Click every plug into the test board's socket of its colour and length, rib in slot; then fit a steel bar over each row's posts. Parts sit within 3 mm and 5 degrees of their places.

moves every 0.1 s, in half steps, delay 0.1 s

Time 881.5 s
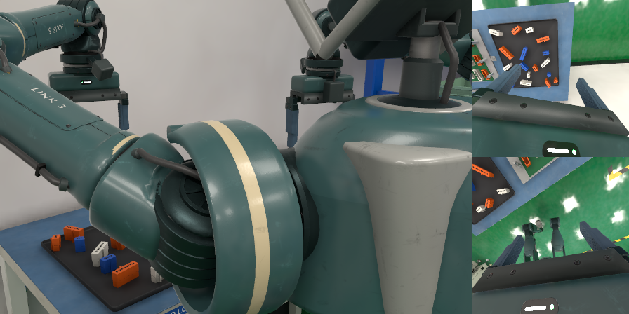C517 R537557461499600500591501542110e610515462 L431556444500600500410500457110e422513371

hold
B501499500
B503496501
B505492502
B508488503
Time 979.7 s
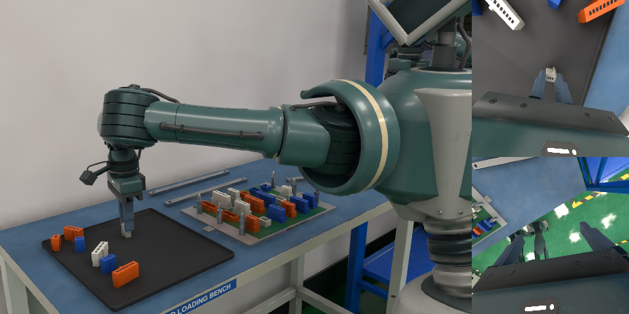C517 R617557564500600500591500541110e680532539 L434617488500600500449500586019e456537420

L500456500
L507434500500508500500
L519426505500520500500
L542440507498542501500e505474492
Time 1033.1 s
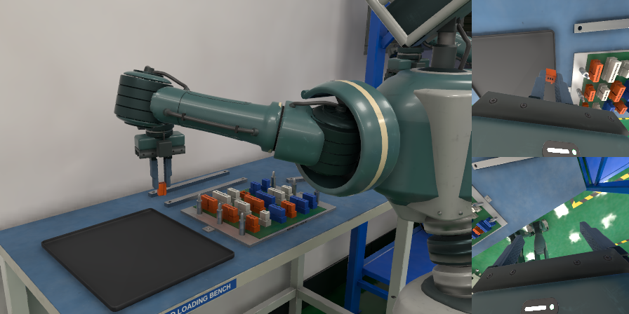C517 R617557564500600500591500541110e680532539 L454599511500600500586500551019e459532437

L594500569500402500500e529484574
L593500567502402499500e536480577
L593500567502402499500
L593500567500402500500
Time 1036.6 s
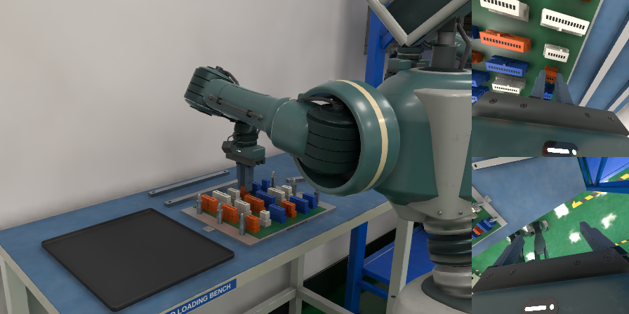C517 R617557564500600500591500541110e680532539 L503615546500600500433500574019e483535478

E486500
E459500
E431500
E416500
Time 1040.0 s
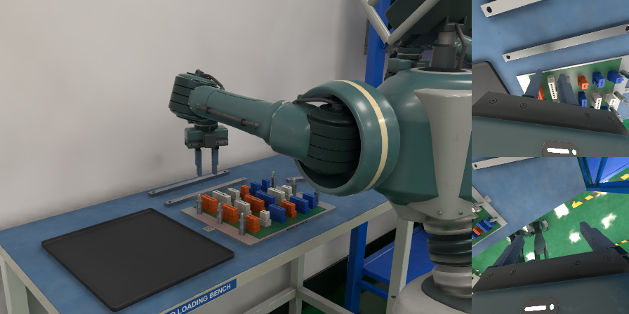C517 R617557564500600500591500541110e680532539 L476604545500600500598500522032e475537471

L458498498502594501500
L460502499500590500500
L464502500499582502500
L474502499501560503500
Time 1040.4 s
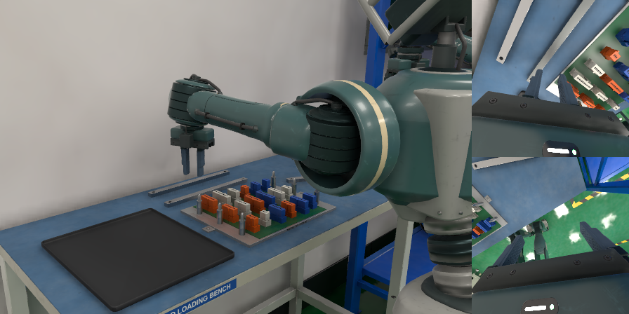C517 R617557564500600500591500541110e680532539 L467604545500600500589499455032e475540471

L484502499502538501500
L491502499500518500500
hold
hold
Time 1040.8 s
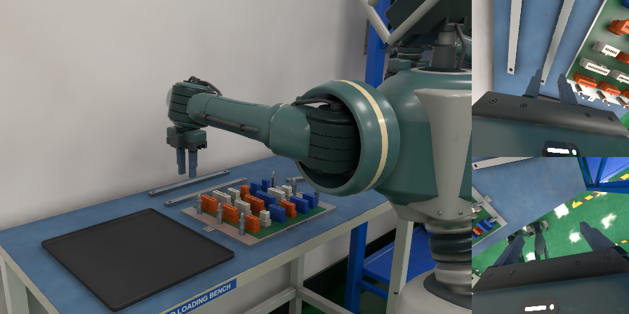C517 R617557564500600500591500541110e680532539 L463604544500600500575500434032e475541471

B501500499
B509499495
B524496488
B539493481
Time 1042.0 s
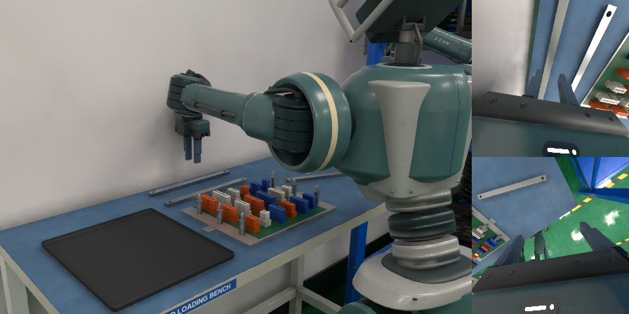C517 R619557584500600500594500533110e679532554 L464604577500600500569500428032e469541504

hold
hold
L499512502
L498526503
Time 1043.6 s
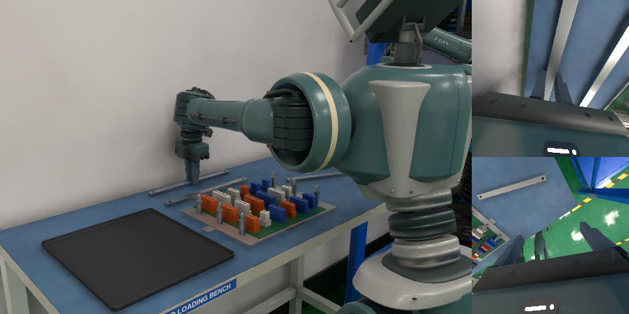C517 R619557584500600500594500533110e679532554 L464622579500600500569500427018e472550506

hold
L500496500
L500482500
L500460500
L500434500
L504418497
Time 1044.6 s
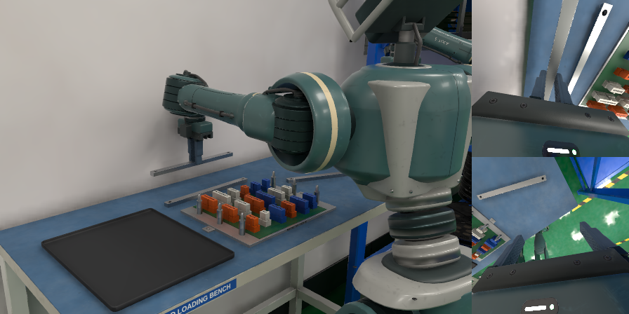C517 R619557584500600500594500533110e679532554 L468604575500600500569500427018e466540500

L583496416498502499500
L587496414e470480451
L585498413498502499500e479482463
L580500419e484488471
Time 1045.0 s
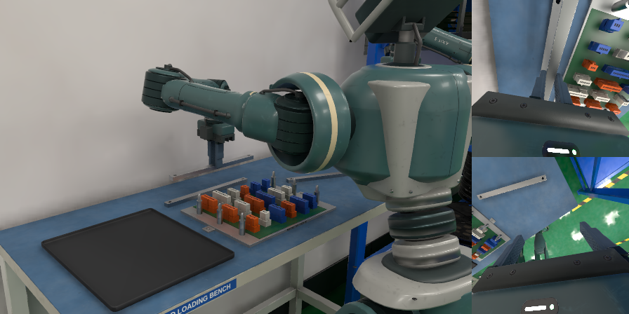C517 R619557584500600500594500533110e679532554 L485602558500600500568501427018e458535489

L562502438e490492481
L541502459500502500500
L521504479
L508506493
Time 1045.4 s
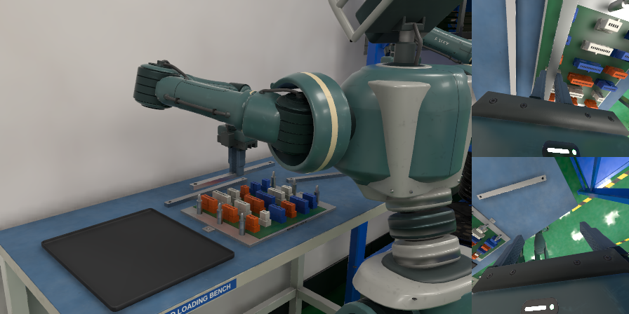C517 R619557584500600500594500533110e679532554 L498603544500600500567500426018e455533484

hold
hold
hold
L503498502
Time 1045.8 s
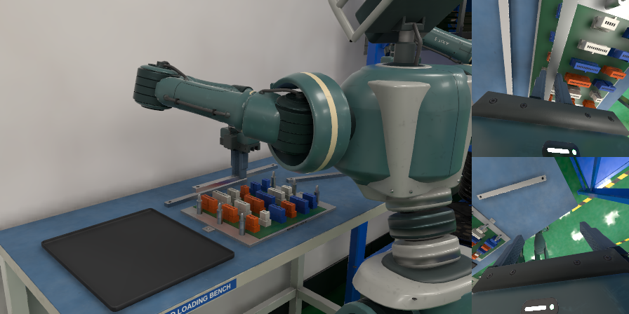C517 R619557584500600500594500533110e679532554 L499604543500600500567500426018e455534484

L507500504
L505502503
L502504501
L500506500
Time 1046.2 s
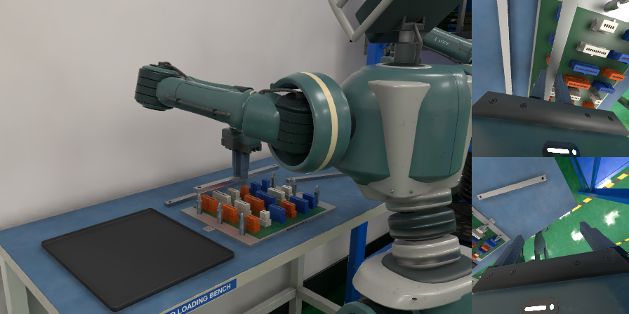C517 R619557584500600500594500533110e679532554 L500605543500600500567500426018e456534485

L500508500
L500510500
L501512498
L501512498
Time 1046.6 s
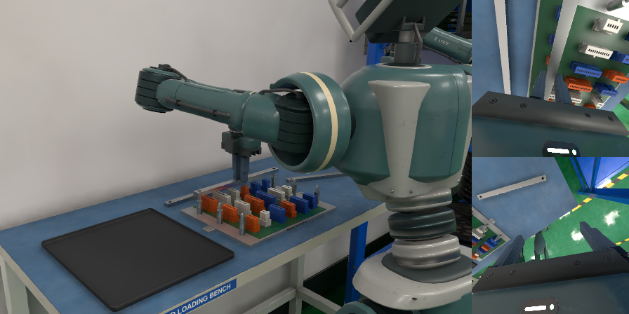C517 R619557584500600500594500533110e679532554 L500608543500600500567500426018e456535485

L500512500
L500508500
L500506500
hold
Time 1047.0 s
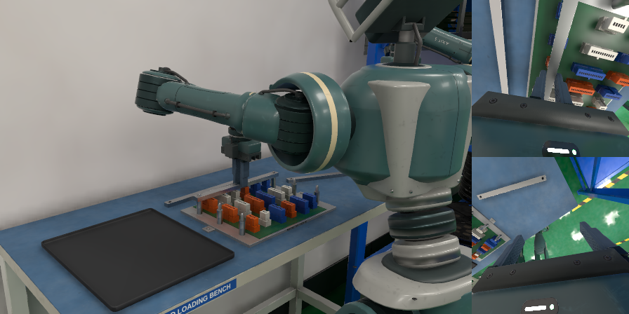C517 R619557584500600500594500533110e679532554 L500610543500600500567500426018e456537486

hold
hold
L500502500500500500510
L500502500500500500508
hold
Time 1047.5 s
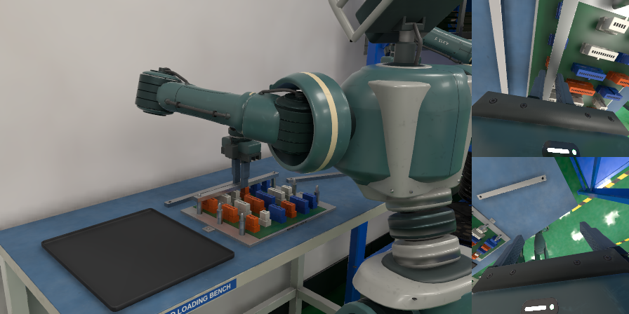C517 R619557584500600500594500533110e679532554 L500611543500600500567500426026e456537486

hold
L501492498
L501478498
L495468504
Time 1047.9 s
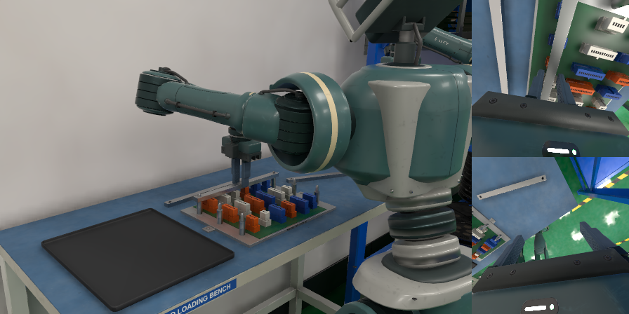C517 R619557584500600500594500533110e679532554 L500610543500600500567500426026e456537486

L484466512
L465480526498498499506
L440504547
L423524556500498500500
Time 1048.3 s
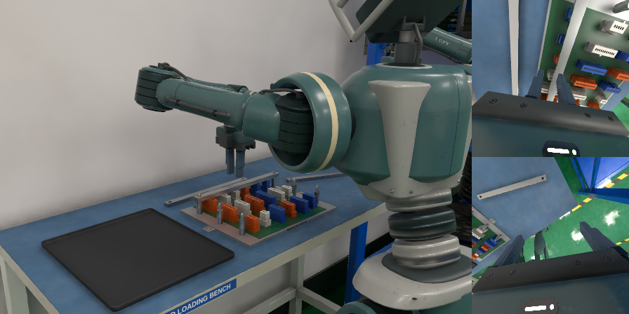C517 R619557584500600500594500533110e679532554 L495604547500600500568500426031e456535485

L419534558e507518516
L433534550502498501500e510518519
L455528535e509516517
L477520517
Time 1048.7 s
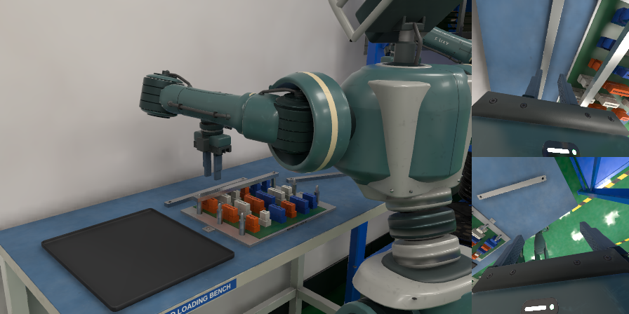C517 R619557584500600500594500533110e679532554 L479611559500600500569500427032e457539489

L492508507
hold
hold
L500500500
L500508500
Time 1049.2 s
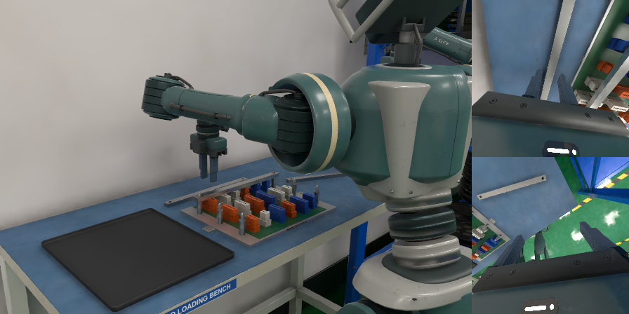C517 R619557584500600500594500533110e679532554 L477613560500600500569500427032e458541490

L501522498
L503532499
L503534499
L500528500
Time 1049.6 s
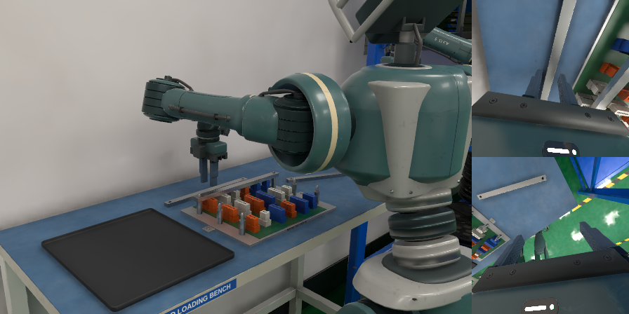C517 R619557584500600500594500533110e679532554 L478617560500600500569500427032e458542490

L500520500
L500512500500500500468
L500506500
hold
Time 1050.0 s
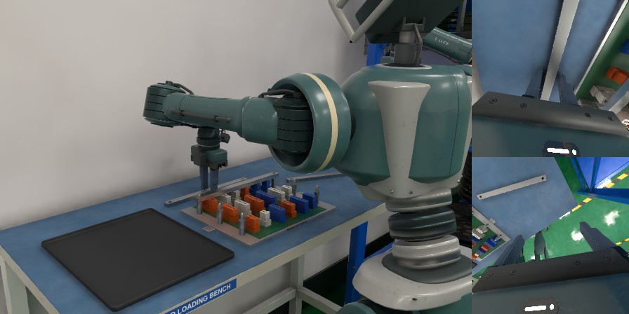C517 R619557584500600500594500533110e679532554 L478621560500600500569500427029e459545491

hold
hold
hold
L500488500
L500466500
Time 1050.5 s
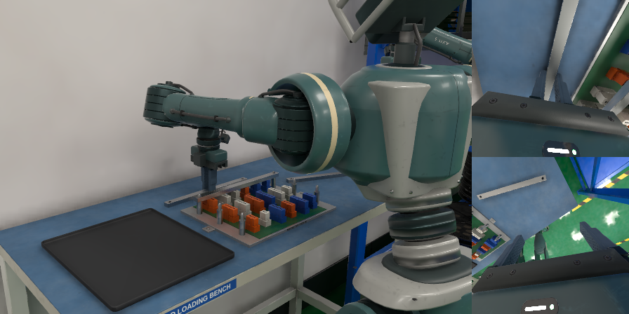C517 R619557584500600500594500533110e679532554 L478622560500600500569500427018e459545491

L500438500
L505416496
L519420483
L541442463
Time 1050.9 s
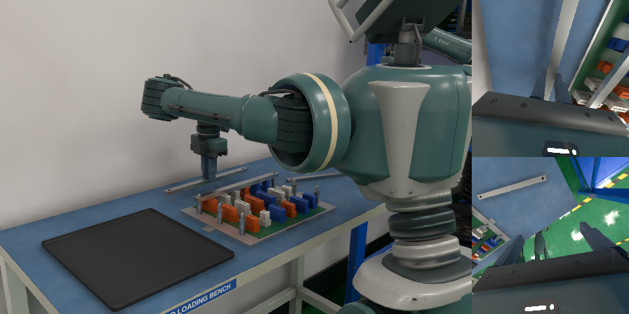C517 R619557584500600500594500533110e679532554 L478610560500600500569500427018e458540489

L565468440e488472473
L588486421e488478473
L598496410498502499500e491486479
L601498410e495488488
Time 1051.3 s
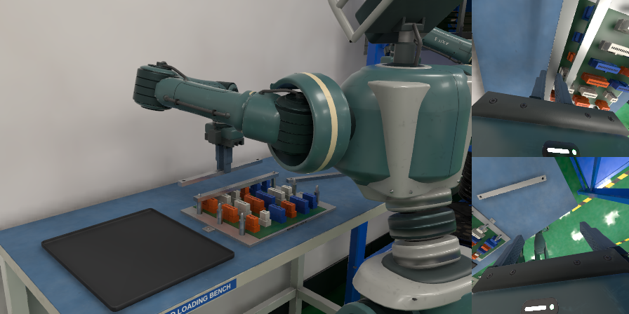C517 R619557584500600500594500533110e679532554 L492602547500600501569501428018e455534483

L589500419498502499500
L569500438
L542504462
L520506484
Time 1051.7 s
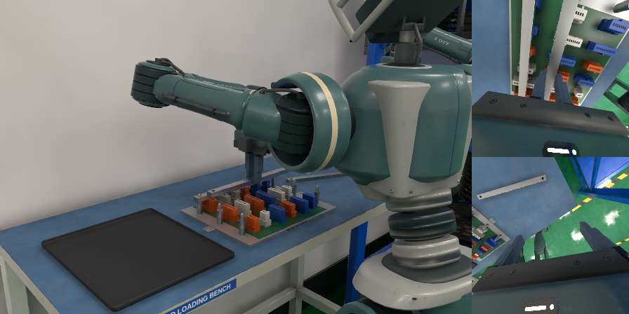C517 R619557584500600500594500533110e679532554 L510603530500600500568500427018e455532482

L507504495
hold
L500498500
hold
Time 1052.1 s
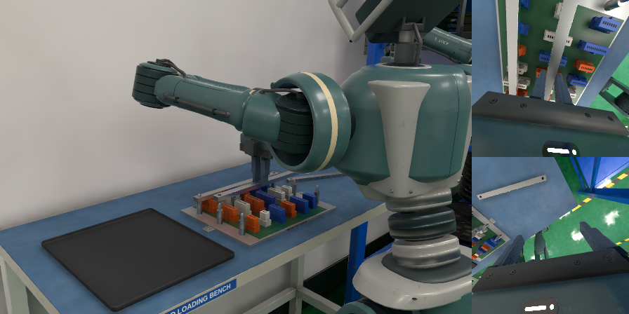C517 R619557584500600500594500533110e679532554 L513604528500600500568500427018e455533483

hold
L502500501
L504502500500502500500
L503504499
L500504500
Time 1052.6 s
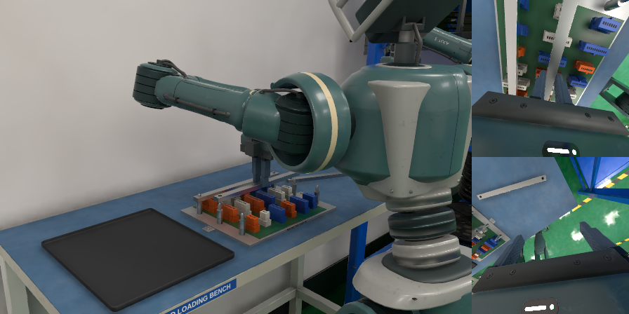C517 R619557584500600500594500533110e679532554 L514605528500600500567500426018e455533484

L500506500
L500508500
L500510500
L502512501
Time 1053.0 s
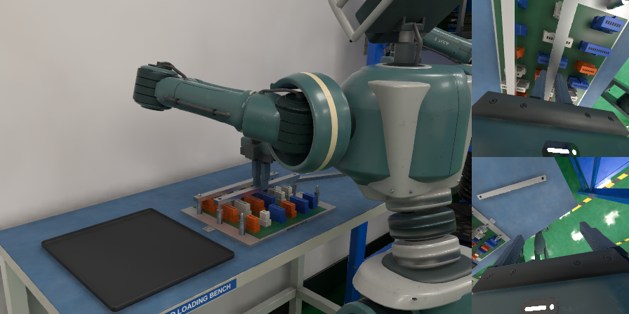C517 R619557584500600500594500533110e679532554 L513607528500600500567500426018e455534484

L502512501
L500510500
L500508500
L500506500
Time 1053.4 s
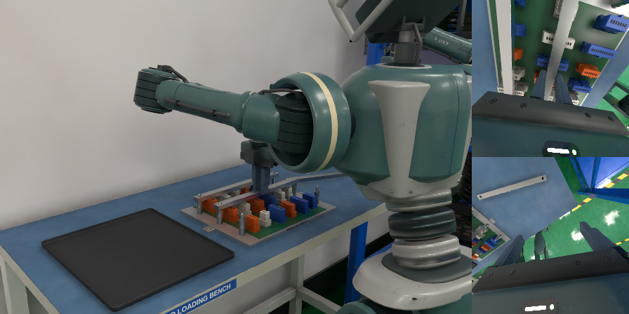C517 R619557584500600500594500533110e679532554 L513610528500600500567500426018e455536485

L500502500
hold
hold
R488514505500512500460 L500502500500500500510
R472532509500530500460 L500500500500500500508
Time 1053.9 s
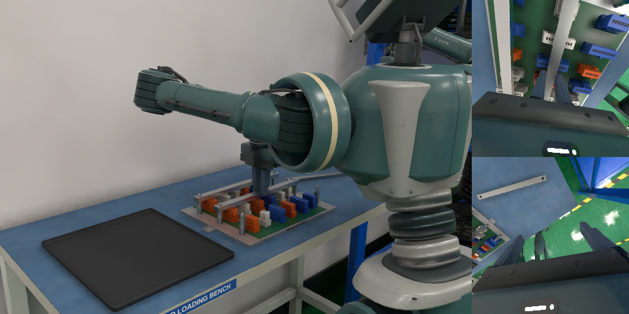C517 R618557584500600500595500532110e679532554 L513611528500600500567500426019e455536485

R447558516500552500460 L500482500
R427580524502574501460 L499460497
R415592528502586501460 L491438491
R410598530500592500460e434500548 L481420480e488456459
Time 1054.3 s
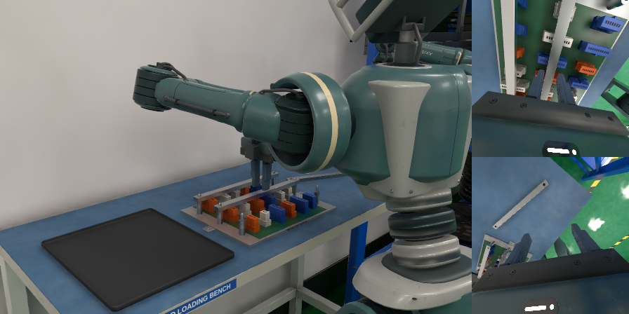C517 R606572589500600500599500487075e674532559 L513605528500600500567500426026e455534484

R408606529500594500461e425504548 L457420458
R408612529502592501500 L436434434
R412620526503588502500 L420460418
R422620525503580502500 L411484409499500502500
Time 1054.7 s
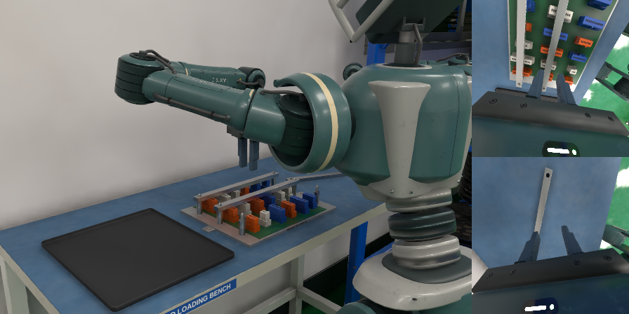C517 R585595595501600499568499426039e657534570 L502589517501600501567500426026e450528468

R444596519502558501500 L407498407
R465562513502534501500 L407502407
R485530506502516501500 L407502404
L408500405
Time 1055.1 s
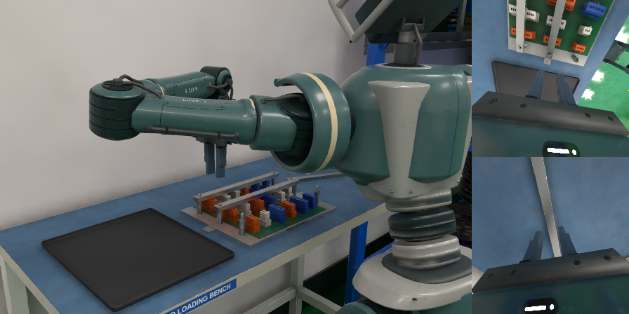C517 R575614599501600500535499406031e643542575 L483588497500600501567500426026e447537434

R500500500 L413502410
L421502419
L440502439e540538437
L462502461
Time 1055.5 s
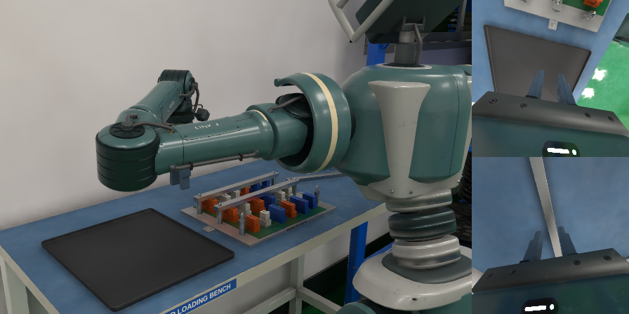C517 R575614599500600500535500406031e643542575 L465588478500600501567500426026e457548407

L482502483
L494500494
L498500499
hold
R500502500
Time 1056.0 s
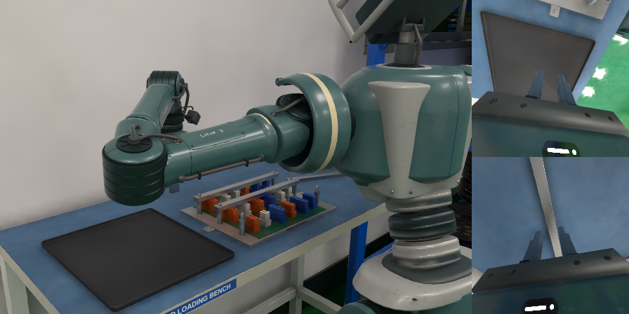C517 R575614599500600500535500406031e643542575 L462588475500600500567500426026e460552402

R502510497
R501520494500502500500
R500526496
R501526498e497504501
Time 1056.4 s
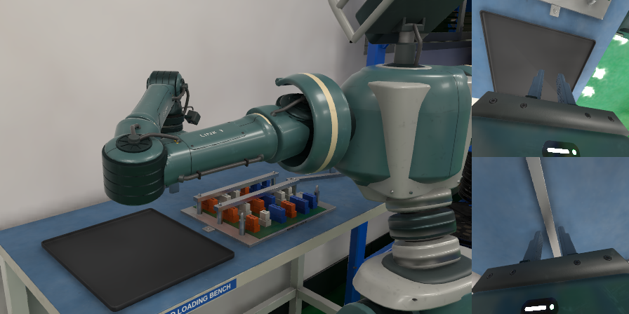C517 R575617598500600500534500406031e643543575 L462588475500600500567500426026e460552402

R500522500
R500516500500500500468
hold
hold
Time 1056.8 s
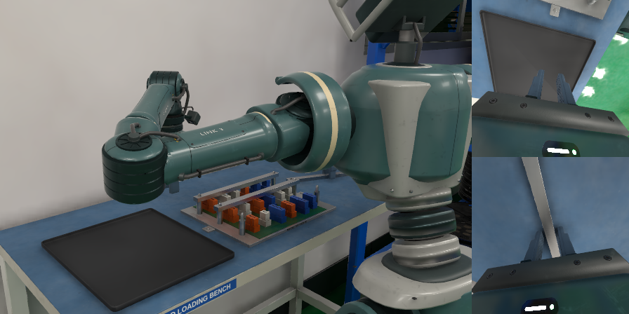C517 R575621598501600500534500406024e642544576 L462588475500600500567500426026e460551402

hold
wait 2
R500496500
R500480500
R498458499
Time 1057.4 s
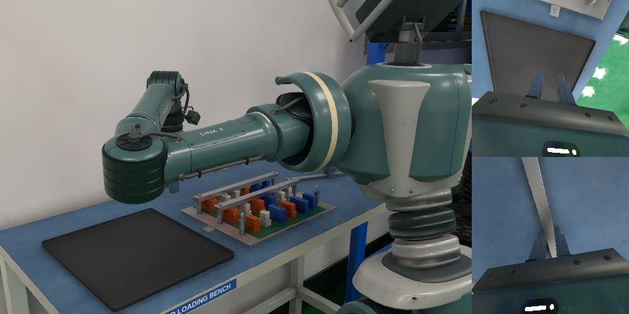C517 R575621598501600500534500406018e642545576 L462588475500600500567500426026e460551402

R498434499
R496418495
R486424476499496502500
R472444452500492500500
